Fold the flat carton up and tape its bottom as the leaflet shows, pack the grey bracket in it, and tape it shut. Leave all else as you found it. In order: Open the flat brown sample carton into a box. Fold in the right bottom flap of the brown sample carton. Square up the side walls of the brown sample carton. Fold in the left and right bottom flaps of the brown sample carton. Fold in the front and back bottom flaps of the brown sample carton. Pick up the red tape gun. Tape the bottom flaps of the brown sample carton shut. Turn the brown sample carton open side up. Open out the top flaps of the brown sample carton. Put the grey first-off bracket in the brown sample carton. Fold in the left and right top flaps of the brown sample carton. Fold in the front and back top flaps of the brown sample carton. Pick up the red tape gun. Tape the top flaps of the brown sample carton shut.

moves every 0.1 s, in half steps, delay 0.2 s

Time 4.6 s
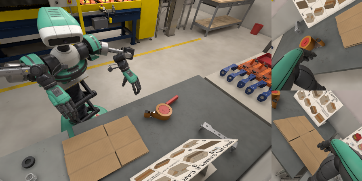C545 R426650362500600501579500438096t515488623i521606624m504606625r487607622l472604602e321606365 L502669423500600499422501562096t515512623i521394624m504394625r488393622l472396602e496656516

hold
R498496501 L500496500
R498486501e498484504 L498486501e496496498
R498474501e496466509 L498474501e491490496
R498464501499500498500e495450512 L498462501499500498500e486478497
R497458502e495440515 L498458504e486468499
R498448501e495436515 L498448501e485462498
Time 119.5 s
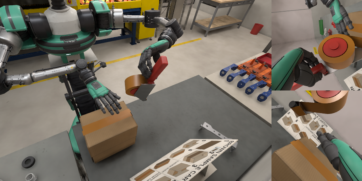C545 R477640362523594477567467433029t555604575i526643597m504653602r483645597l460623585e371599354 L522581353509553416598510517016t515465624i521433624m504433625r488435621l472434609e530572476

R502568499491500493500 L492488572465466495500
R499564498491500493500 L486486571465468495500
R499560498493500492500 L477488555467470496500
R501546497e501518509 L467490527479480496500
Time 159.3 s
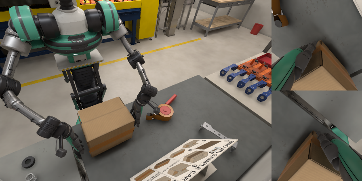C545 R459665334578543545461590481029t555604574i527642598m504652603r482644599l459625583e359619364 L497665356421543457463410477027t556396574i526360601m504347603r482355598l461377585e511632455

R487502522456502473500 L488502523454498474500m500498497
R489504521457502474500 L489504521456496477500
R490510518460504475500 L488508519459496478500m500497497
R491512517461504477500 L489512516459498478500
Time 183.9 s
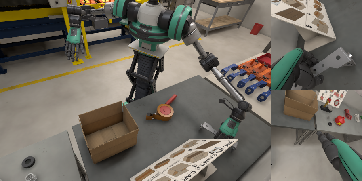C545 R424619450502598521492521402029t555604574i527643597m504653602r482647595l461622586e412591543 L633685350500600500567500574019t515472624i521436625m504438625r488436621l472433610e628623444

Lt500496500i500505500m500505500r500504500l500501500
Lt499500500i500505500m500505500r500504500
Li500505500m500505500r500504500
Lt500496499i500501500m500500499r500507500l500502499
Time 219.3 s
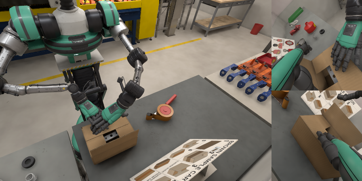C545 R456679368507600494580491441031t555604574i527644596m503656598r483645597l461622586e351615363 L481647341500600500589500546096t516536606i521371607m504370608r488369604l469376584e511614430

Ri498497504m500487514
Rm501486514r499497503 L509502483496500498500
Rm501486514 L528504449490500494500
Ri498496504m501485515 L543506416483500491500
L550508400479500489500
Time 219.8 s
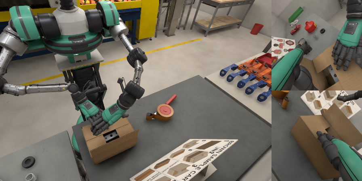C545 R456679368507600494580491441030t555604574i527643597m503655599r483644598l461622586e351615363 L482647339501600499589500546096t516536606i521371607m504370608r488369604l469376584e511613430

Ri498497503m501485515 L546520410479500489500
Ri498498502m501485515 L533544438485500490500
Rm501484515r499499502 L514560473490500494500
L496554509
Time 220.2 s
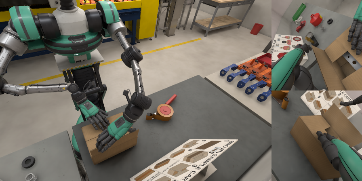C545 R456679368507600494580491441029t555604574i527643598m504655600r483644598l461622586e351615363 L492650321507599486589500546096t515536606i521371607m504370608r488369604l469376584e503604419

Ri498498502r499499501 L482538536
Rm501483516r499495504 L473526553
Rr499495505 L467524562e542556566
Ri498499501r499500499e510496494 L466534560i503501502
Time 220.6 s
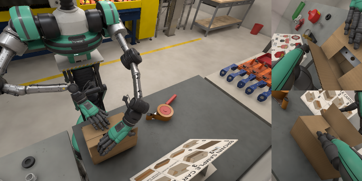C545 R456679368508600494580490441029t555604574i527643598m504654600r483644599l461622586e351615363 L491659323508598483589501546096t515536606i519370606m504370608r488369604l469376584e502609421

Rr499501498 L468546556t500501500
Rm501483515r499501497 L474552546
Rr499501497 L479556538i506502502
Ri499500501m501483516r499501497 L482554529t503500500
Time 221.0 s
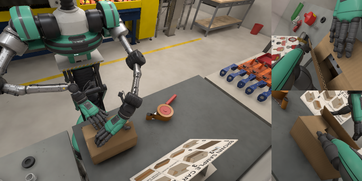C545 R456679367508600494580490441029t555604574i526642598m504654601r483643600l461622586e351614362 L485665334508598482588501547096t513536606i517369606m504370608r488369604l469376584e509619433

Rr499501497 L487546522i507502502
Ri499500500r498501496 L494528513t504500500i506502502
Rm501482517r498501495 Li505502502
Ri500500499r498501495 Lt503500501
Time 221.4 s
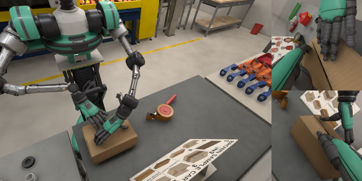C545 R456679368507600494580490441030t555604574i526643598m504655601r483644599l461622586e351614362 L482674339508598482589501546096t514537606i521370607m504370608r488369604l469376584e509624438

Rm501481518r500500499
Ri500499501m500480518r501500501
Rr502499503 L500506500502500499500i502503501
Ri501499502r501499503 Li501503501
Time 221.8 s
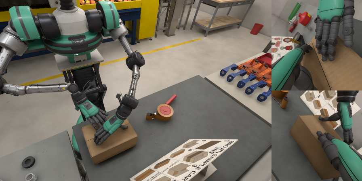C545 R456679368507600494580491440030t555604574i526644596m505655600r481645595l461622586e351614362 L482674340508598483589501546096t515537606i523370607m504370608r488369604l469376584e509625439

Rm500479519r501498503 Lt502499500
Rm499479519r500500501 Li500503502
Rr500501500
Ri500498501m499478519 Li499502502
hold
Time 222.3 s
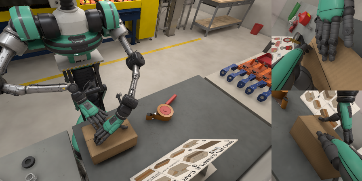C545 R456679367508600494580490440030t555604574i526644597m505655600r482644598l461622586e351614362 L482674339509598483589500546096t516537606i523370606m504370608r488369604l469376584e509625439

Ri501500500
R491520505509502511500i501499501m499478519 Lm499500501
Rm499477519 Li499503502
Ri500499500m499477520 Lt501499501
R493504509510502513500i500499501m499477520 L502498496
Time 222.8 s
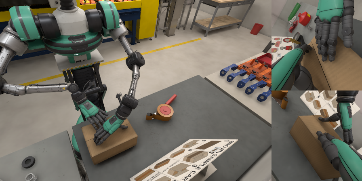C545 R456679368507600494580490440029t555604574i527643597m505654601r482645598l461622586e351614362 L482674340508598483589501546096t516537606i522370607m504369608r488369604l469376584e509625439

R496466521513504518500i500499502 L508476486
R499430538518504522500i500501500m499477519 L514452473m500501500
R499414554520504523500m500480515e541474476 L521438462t499499501i499502502m501500500
R498412555517504520500e544474476 L521430462t499500500
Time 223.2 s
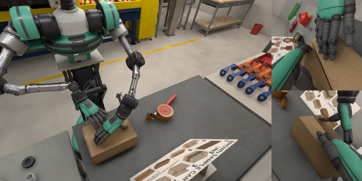C545 R456676369504600496579494439026t555604574i527642598m503648607r482645598l461622586e352614361 L482672339508598483589500546096t517536606i522371607m503369609r488369604l469376584e509624438

R497412539510502513500m501502499e534474480 L514412473
R498412520m501516488e520472483 L506396487t499501499i500499499
R496414509m501519485 L502390496i500498498
R491418501 L505396504501496502500
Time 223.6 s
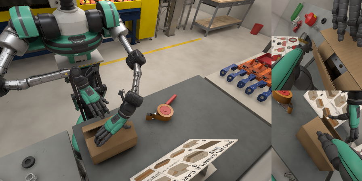C545 R455658378493600505577509437018t555604574i527643597m504630621r482645598l461622586e359609357 L486658332508598483589500546096t516536607i521372609m504369609r488369604l469376584e509617431

R483430487502498503500m500509491 L515416517503486505500
R470444469 L525438534505474509500
R456458454502498503500 L535458551505462513500
R448466445504498502500 L542472563507454517500
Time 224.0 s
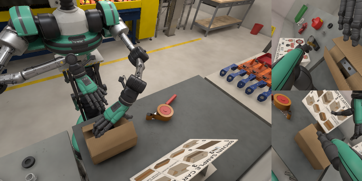C545 R453642378492599506578510438027t555604574i527643597m504650606r482645598l461622586e360603355 L487637333508598484587501550096t515536606i521371607m504369609r488369604l469376584e513610430

R445470439504498502500 L547478567507450517500
R444472438502498503500 L545480568507450517500
R443472436502498503500 L545480568508450518500e538504580
R443472436502498503500 L548480569510450517500e535500579
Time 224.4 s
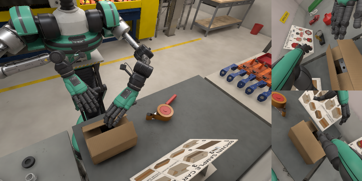C545 R443635367490599508578513439029t555604574i527643597m504653602r482645598l461622586e346596356 L496630344502599489567507574096t515536606i521370607m504369609r488369604l469376584e522614443

R443472436502498503500 L548480569510450517500
R444472438503498505500 L548482569509450515500
R444470438e453464526 L545480568507450517500
R443472439502498503500e461468525 L545480568508450518500
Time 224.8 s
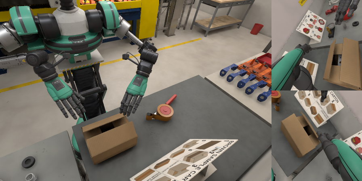C545 R431629354487599509579515441029t555604574i527643597m504653602r482645598l461622586e333590361 L505626359492600494536509593096t515536606i521370607m504369609r488369604l469376584e529614459

R444472438502498503500 L546480570508450518500
R444472438504498502500 L548480569510450517500
R443472436504498502500 L548482569510450517500
R451476445502498503500 L540484560508458514500
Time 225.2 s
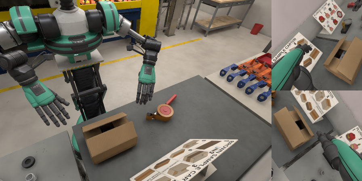C545 R420623342485598510579518442029t555604574i527643597m504653602r482645598l461622586e325584367 L514622373482598494500506600096t515536606i521370607m504369609r488369604l469376584e533612476

R473486470 L522492533505476509500
L508498509
L502500499
R502500499
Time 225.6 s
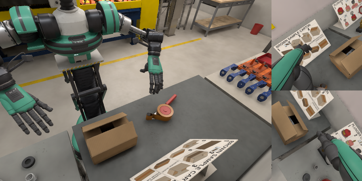C545 R410619332483598512580521444029t555604574i527643597m504653602r482645598l461622586e321582369 L522618384475597492472501596096t515536606i521370607m504369609r488369604l469376584e534606489

hold
hold
R499498503 L498498504
hold
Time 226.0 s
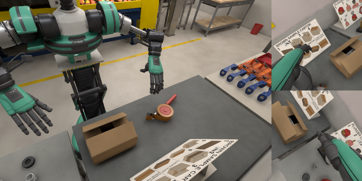C545 R411619331483598512580521443029t555604574i527643597m504653602r482645598l461622586e321582369 L522619384475596493472500596096t515536606i521370607m504369609r488369604l469376584e534606489

L499500503
hold
hold
hold
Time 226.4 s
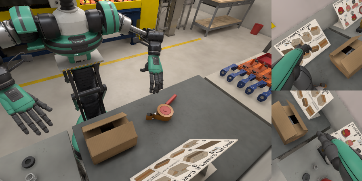C545 R410619332483598512580521443029t555604574i527643597m504653602r482645598l461622586e321582369 L521618385475596493472500596096t515536606i521370607m504369609r488369604l469376584e534606489

Lt500499501i500502502m500501500
Lt501493507i500508508m500505504r500503503l500500499
Lt502486512i500519514m500511510r500506506l501504505
Lt499480514i500519513m500520514r500515512l501508509
Lt499483510m500515511r500517512l501515513
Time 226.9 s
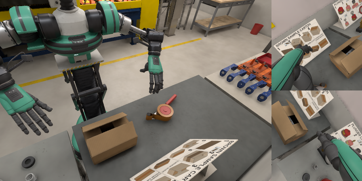C545 R410619332483598512580521443029t555604574i527643597m504653602r482645598l461622586e321582369 L522619385475596493472500596096t515532610i521375612m504372611r488371606l470377586e534606489

Lt500489505i500508504m500512506l501512510
Lt500495502m500506503r500508505
Lr500506503l500502502
Ll500502502 B500499501
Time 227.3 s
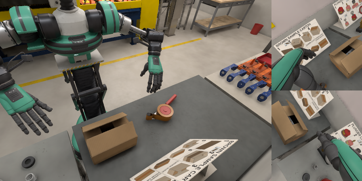C545 R410619332483598512580521443029t555604574i527643597m504653602r482645598l461622586e321582369 L522619385475596493472500596096t515513623i521393623m504391624r488388619l471391599e534606489

Ll501503502 B501501507
Ll501503502 B501506521
B501512539
B501515554
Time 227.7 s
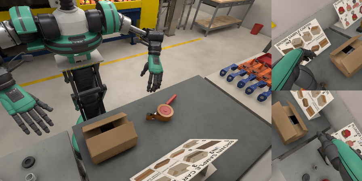C545 R412619331483598511581520444029t555604574i527643597m504653602r482645598l461622586e322582369 L522618386475597493471500596096t515512623i521394624m504393625r488393621l472394601e534606490

B502518564
B502519567
B502518564
R497500499 L497498499 B501515553
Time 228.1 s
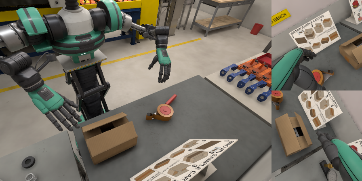C545 R437619335481598509588521458029t555604574i527643597m504653602r482645598l461622586e339582359 L538619406476596489456500590096t515512623i521394624m504393625r488393621l472396602e533606508

B501511538
B500505519
hold
hold
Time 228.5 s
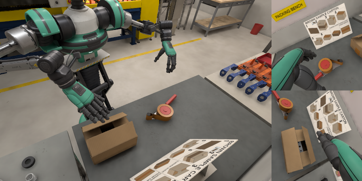C545 R458619341480598506593521470029t555604574i527643597m504653602r482645598l461622586e360582350 L548619425478596485445500583096t515512623i521395624m504393625r488393621l472396602e529606528

hold
hold
hold
hold
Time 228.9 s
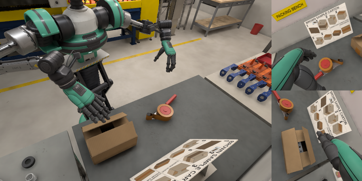C545 R458619341480598506593521470029t555604574i527643597m504653602r482645598l461622586e362582350 L547618425478597486444500583096t515512623i521395624m504393625r488393621l472396602e528606529

hold
hold
hold
L536520486t500492501i500508501m500504500r500505500l500503502
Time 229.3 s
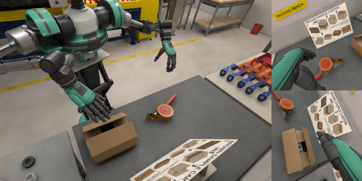C545 R458619341480598506593521470029t555604574i527643597m504653602r482645598l461622586e362582350 L548618425478596486444500583096t515512623i521395624m504393625r488393621l472396602e529606529

L571540472t500487501i500514501m500510500r500510500l500507504
L578550467500502500500t500485501i500515501m500512500r500512500l500509504
L564552474t500488500i500512500m500512500r500512500l500509504
L549560480t500488500i500512500m500512500r500513500l500508503
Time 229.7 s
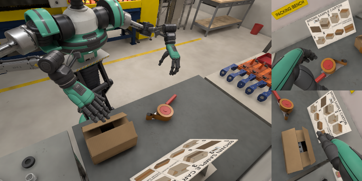C545 R458619341480598506593521470029t555604574i527643597m504653602r482645598l461622586e361582350 L556623421477596486445499583083t515502624i521406625m504400625r488401621l472401605e529608525

L539574484t500488500i500512500m500512500r500512500l500509502
L530590487t500488500i500511500m500512500r500512500l501512501
L523604491t500497500i500505500m500512500r500510500l500512500
L518604494499500498500t500498500i500503500m500505500r500505500l500505500
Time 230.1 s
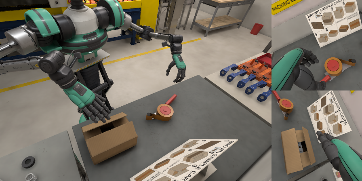C545 R458619341480598506593521470029t555604574i527643597m504653602r482645598l461622586e362582350 L566637417477596486445499584053t515487625i521421625m504416625r488417621l472413609e529613518

L514600496t500498500m500504500r500503500l500504500
L511594496t500497500r500502500
L510586497i500502500
L505556497i501500500
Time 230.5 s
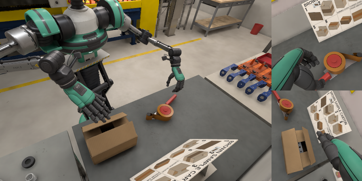C545 R458619341480598506593521470029t555604574i527643597m504653602r482645598l461622586e362582350 L570658416478596486446499584042t515482625i520426625m505424625r488424621l472422609e526619516

hold
Li500499500
hold
hold
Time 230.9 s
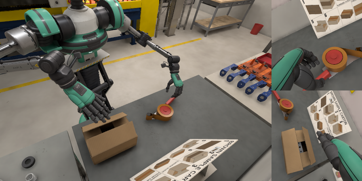C545 R458619341480598506593521470029t555604574i527643597m504653602r482645598l461622586e362582350 L571667415478597486445500584040t515481625i521426625m505425625r488425621l473423609e524623514

hold
hold
L501498502
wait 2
L500500500
hold
L502522499
L502560499
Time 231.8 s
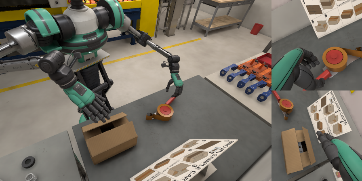C545 R458619341480598506593521470029t555604574i527643597m504653602r482645598l461622586e362582350 L571667416478597486445500584040t515481625i521426625m505425625r488425621l473423609e524623514

L500588500
L500590500
L499574498
L494554494
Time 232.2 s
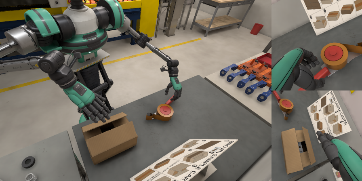C545 R458619341480598506593521470029t555604574i527643597m504653602r482645598l461622586e362582350 L571677415478596486445500584040t515481625i521426625m505426625r488425621l473423609e522625512

L489532490
L487514487
L487502487
Li501501500
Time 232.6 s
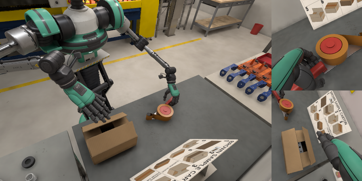C545 R458619341480598506593521470029t555604574i527643597m504653602r482645598l461622586e362582350 L570689414478596486445500584040t515481625i521425625m505426625r488426621l473423609e520629509

Li501502500
hold
hold
Lt500495500i500501500m499505500r500505500l500505500
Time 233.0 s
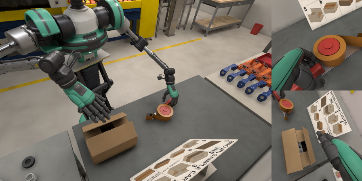C545 R458619341480598506593521470029t555604574i527643597m504653602r482645598l461622586e362582350 L569690413478597486445500584040t515481625i521426626m505426625r488425621l473423609e519630508

hold
Lt500495500m500505500r500505500l500505500
Lt500495500m500505500r500505500l500505500
Lt500495500m500505500r500505500l500505500
Lt500495500m500500499r500505500l500505500
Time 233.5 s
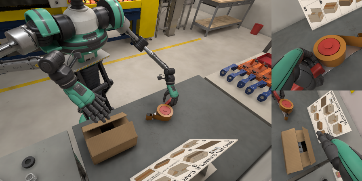C545 R458619341480598506593521470029t555604574i527643597m504653602r482645598l461622586e362582350 L569690412478597486445500584032t515476625i521426626m504431625r488431621l472429609e519630508

Lt500495500i500499500m500499500r500505500l500505500
Lt500495500r500505500l500505500
Lt500496500m500499500r500505500l500505500
Lt500495500r499500500l500505500
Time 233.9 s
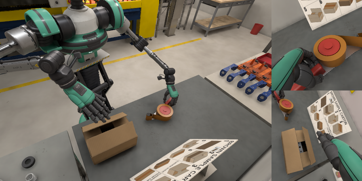C545 R458619341480598506593521470029t555604574i527643597m504653602r482645598l461622586e362582350 L569690412478597486445500584025t515470625i521427626m504432625r488437622l472436609e519630508

Lt500495500r500499500l500505500
Lt500494498i500504499m500502499r500496500l500493500
Lt501483493i499510498m500505499
Lt502483493i499511498m500505499
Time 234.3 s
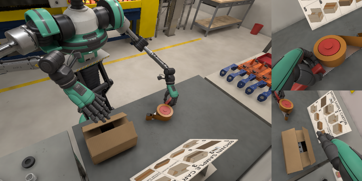C545 R458619341480598506593521470029t555604574i527643597m504653602r482645598l461622586e362582350 L569690413478597486445500584021t515465625i521427625m504431625r487437622l472440609e519630508

Lt502481493i500511498m500506499
Lt502481492i500512497m501507498r500500499
Lt502480492i500512497r500502499
Li500513497r500503499l500501500
Lt502477490i500514497m500508497
Lt503474488i499516496m500509497r500503499
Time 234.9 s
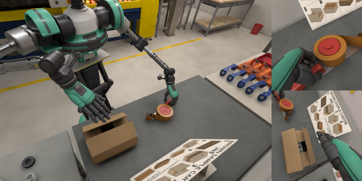C545 R458619341480598506593521470029t555604574i527643597m504653602r482645598l461622586e362582350 L569690413478597486445500584017t516463624i521428625m504432625r487436621l472433609e519630508

Lt503471486i499518496m500510497
Lt503474488i499516496m500509497
Lt501480492i500512497m500507498r501501500
L497488499499504491500
L496468500502508476500
L494452501503512466500t502479491i500513497
L494444501503512461500t501477490i500516496m501509497r500502499
L494444501503512461500t502474488i500518495m501510496
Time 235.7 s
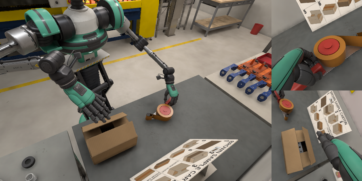C545 R458619341480598506593521470029t555604574i527643597m504653602r482645598l461622586e362582350 L569687413485598487447503585017t516462624i521428625m503433625r488437621l472434609e519629510

L495444499502514460500t502473487i499519495r500503499
L495448499500514461500i499519495
L493452500500514461500t501473487
L494456501503512461500
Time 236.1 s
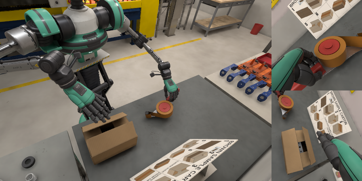C545 R458619341480598506593521470029t555604574i527643597m504653602r482645598l461622586e362582350 L569675413515598489459516590016t516462623i521428625m504432625r488436621l472434609e519627518

L494456501503512461500
L494460501501512462500
L496462500500512461500
L496466500502512460500
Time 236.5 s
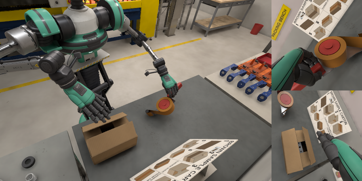C545 R458619341480598506593521470029t555604574i527643597m504653602r482645598l461622586e362582350 L569667413537592488471523593016t516462623i521428625m504432625r488436621l472434609e518626522

L496468500502514460500
L494470501503514461500
L494468501501512462500t502474488m501511496r500505499
L496458500500512461500
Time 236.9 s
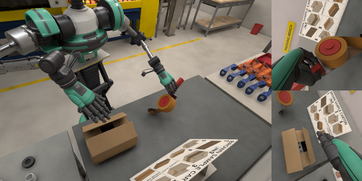C545 R458619341480598506593521470029t555604574i527643597m504653602r482645598l461622586e362582350 L569660413560578485487528595016t515462623i521429625m504432625r488436621l472434609e516626525

L496446500502512460500
L497432502502512460500
L497418502501512462500t504473487i500515495m500511495
L497408502501512462500
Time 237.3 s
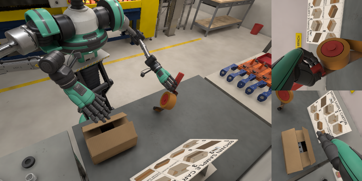C545 R458619341480598506593521470029t555604574i527643597m504653602r482645598l461622586e362582350 L568651413578559480503528596016t514463624i521430625m505432625r487435622l472434609e514626528

L498398501501512462500
L497396499500514469500
L499394498501514478500
L500390493503518486500
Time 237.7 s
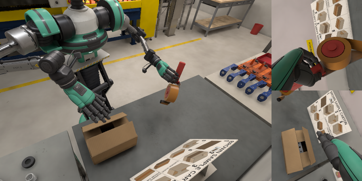C545 R458619341480598506593521470029t555604574i527643597m504653602r482645598l461622586e362582350 L568633413589537473519524595016t514463624i522431625m505433625r487435622l472434609e516621532

L502386487504520495500t505472487i499513497
L502384487507522503500
L502390487506524506500
L503402489506524506500
